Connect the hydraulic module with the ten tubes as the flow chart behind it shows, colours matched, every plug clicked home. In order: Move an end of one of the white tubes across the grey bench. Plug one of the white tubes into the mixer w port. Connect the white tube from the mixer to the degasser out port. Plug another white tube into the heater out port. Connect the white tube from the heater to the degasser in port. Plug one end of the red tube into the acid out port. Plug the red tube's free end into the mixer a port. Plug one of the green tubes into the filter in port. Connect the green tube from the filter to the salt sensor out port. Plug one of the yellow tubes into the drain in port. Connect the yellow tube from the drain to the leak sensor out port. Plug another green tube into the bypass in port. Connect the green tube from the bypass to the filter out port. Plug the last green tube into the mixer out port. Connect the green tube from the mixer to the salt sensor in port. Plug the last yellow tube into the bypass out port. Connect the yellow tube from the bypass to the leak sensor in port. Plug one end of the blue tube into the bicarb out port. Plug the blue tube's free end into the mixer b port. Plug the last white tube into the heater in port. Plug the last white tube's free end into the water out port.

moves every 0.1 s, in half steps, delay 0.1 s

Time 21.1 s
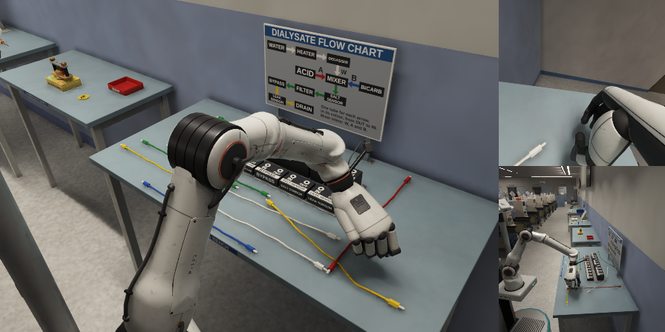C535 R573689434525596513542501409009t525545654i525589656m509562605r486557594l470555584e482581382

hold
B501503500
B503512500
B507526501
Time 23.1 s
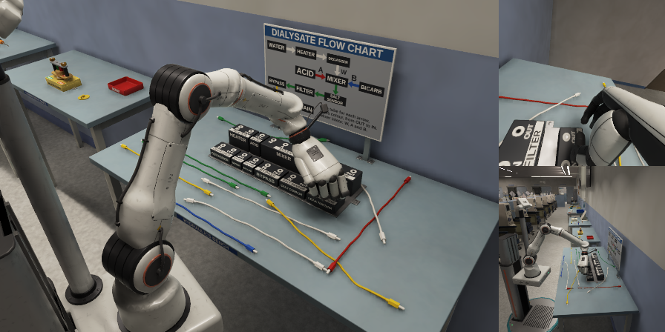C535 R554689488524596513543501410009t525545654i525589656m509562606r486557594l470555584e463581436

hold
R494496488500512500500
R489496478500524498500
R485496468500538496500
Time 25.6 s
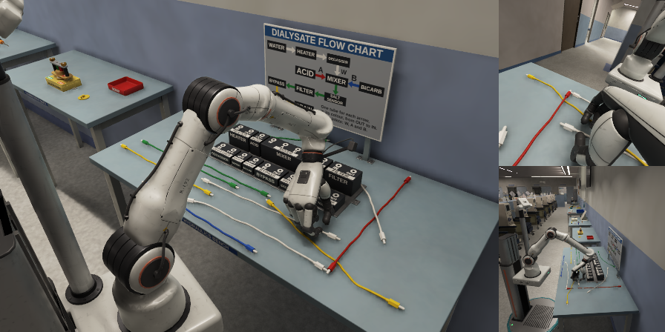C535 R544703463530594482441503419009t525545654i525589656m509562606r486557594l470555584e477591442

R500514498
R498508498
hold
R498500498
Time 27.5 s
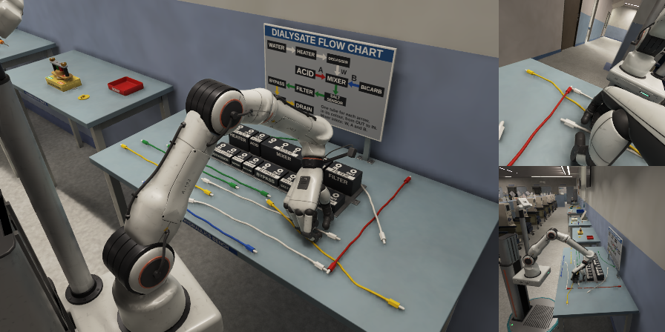C535 R544707463530594483441504419008t525546654i525587656m509562605r486557594l470555584e479592443

Rt500503500i500495500
hold
Rt500503500i500495500
R500500498500500500500t500503500i501495500
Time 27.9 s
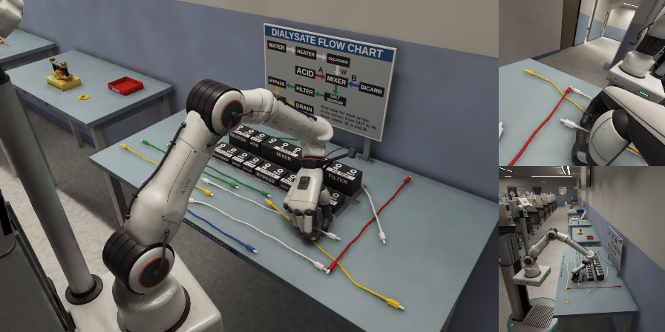C535 R544707463529594482440503420000t525551654i526582657m509562606r486557594l470555584e479593443

Rt500503500
Rt499504500i500495500
Rt500504500i500495500
R500494498
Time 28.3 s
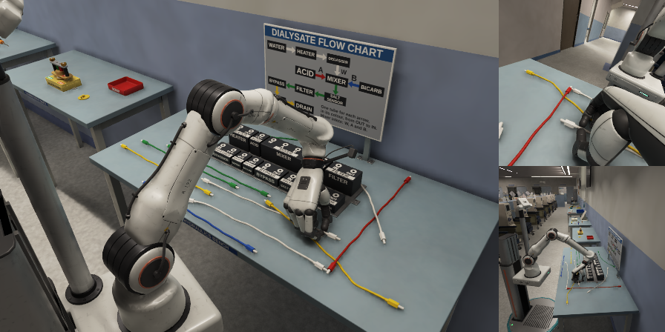C535 R544707463529594482440503420000t525554655i527578657m509562606r486557594l470555584e479593443

R498484498t500505499i500499499
R500470498t500507496i501493496m500500498r500500498l500500499
R500458498t501511494i502488493m500499495r500500496l501500496
R500456498t501509495i502489495r500500496l501501496
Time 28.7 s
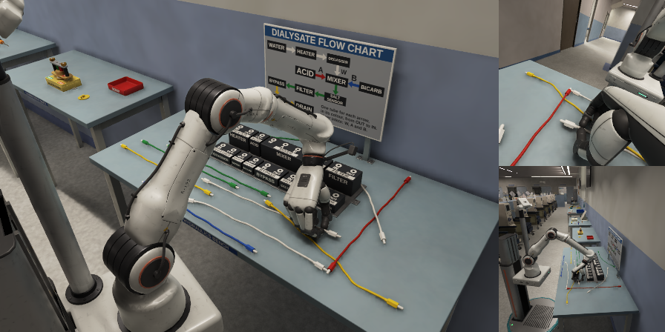C535 R544704463529594482440503420000t525556655i526577657m509562605r486557594l470555584e478591442

R500460498i502491495m500500495r500500496l501501496
R500476498t501510494i502489494m500500495r500500496l501501496
Rt501512494i502488493r500501496
Rt501508495i502491495m500500496r500501496l500501497
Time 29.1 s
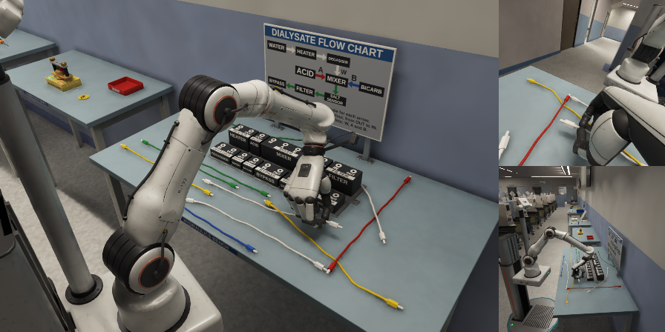C535 R544696463529594483440504420000t525556655i526575657m509562598r486557588l470556579e476589440

Rm500500496r500501496l500501497
Rm500500496r500501496l500501497
R498498498t500509496m500500496r500501496l500501497
Rm500501497
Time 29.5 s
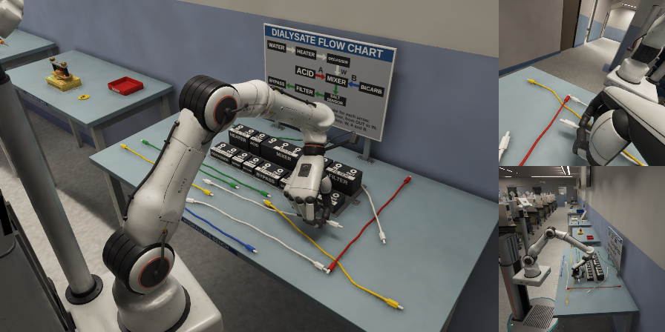C535 R544696463529594482440503420000t525555655i527575657m509561593r486558583l470558575e476589440

R498498500m500501497r499502498l500501498
R494494516504502502500m500502498l500501499
R487488538508506506500r499502499
R478480561514510508500r500502499
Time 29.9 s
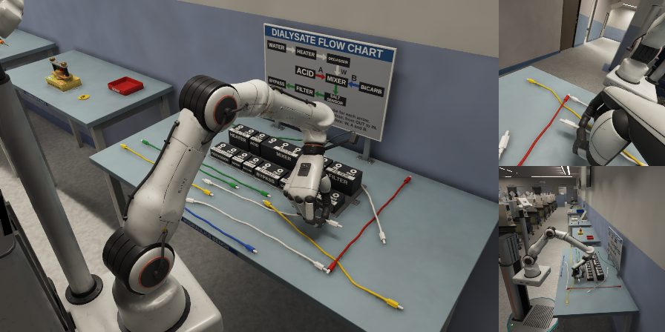C535 R543695465528594483440504420000t525556655i527575657m509563589r486560580l469559572e476589440

R472476579518514510500
R468472595520516515500t500511495i501490494
R465472603524518515500t501512494i502488493
R461472607526518515500t501514493i503486492
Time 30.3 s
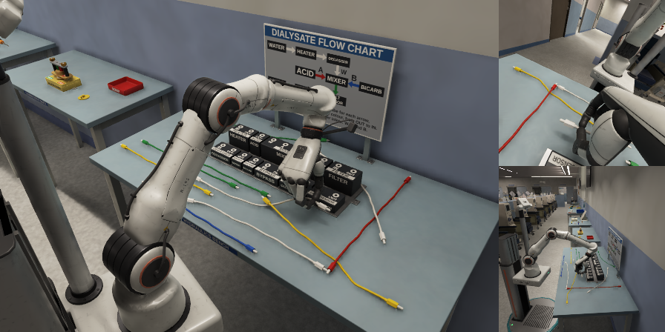C535 R537691482519598491432507427000t525556655i526575657m509564589r486561580l469559572e477593444

R459474607526518515500t501516492i503485491
R459478609528518517500t502518491i504483490
R457480609530518517500t502518490i504483489
R453482607530518517500t502518490
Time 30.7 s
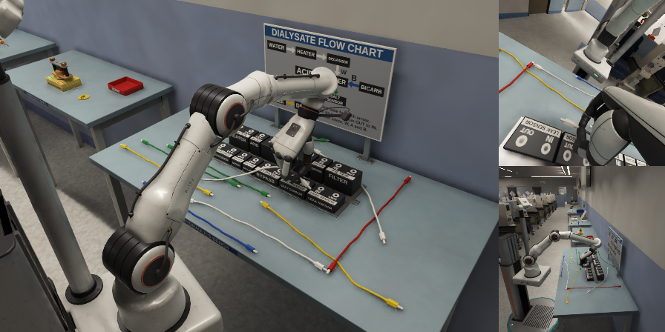C535 R528686507508599507421510439000t525556655i527575657m509564589r486561580l469559572e479599450

R451482605530518517500i504482489
R451482603532518519500
R447480601533516521500
R443474597533516521500
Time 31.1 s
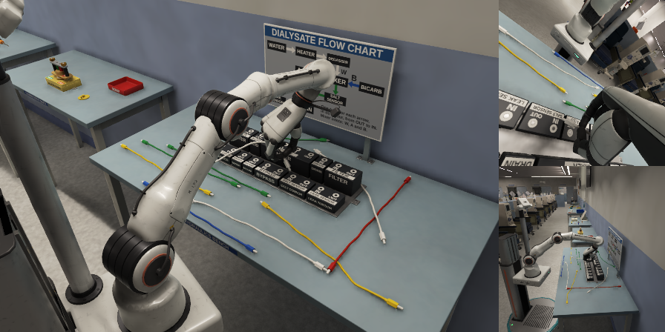C535 R517682531498597525412510453000t525557655i526575657m509564589r486561580l469559572e480605455

R440468594535516521500
R440464590537516521500
R438462588540518519500
R438462590542522519500
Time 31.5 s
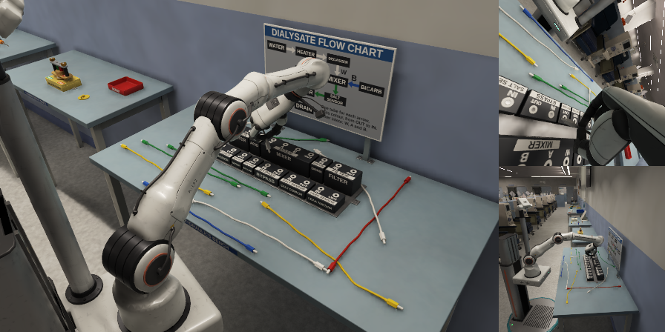C535 R504676553488587547406505465000t525557655i526575657m509564589r486561580l469559572e479606457

R442466591546526517500
R458478581548532513500
R478486559548538509500
R520490519548540505500
